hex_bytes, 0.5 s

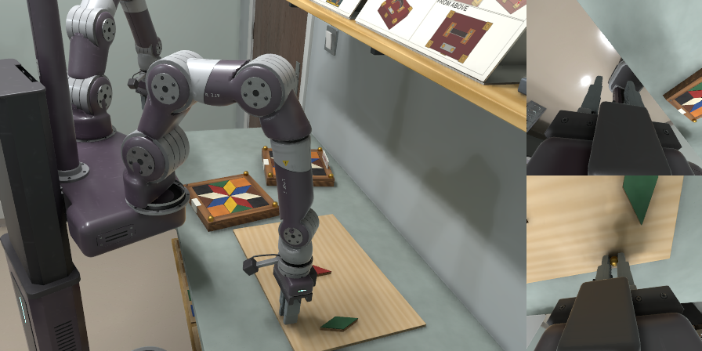R 99 734 746, 0 100 1, 31 1 -95, 15. L -318 597 1451, 1 100 1, 82 0 -57, 42. Base. Camera 756, 3 48 88, 100 -6 0

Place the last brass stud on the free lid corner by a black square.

8117ED7737F180D7E4E778018057FF8008008008DC800800800
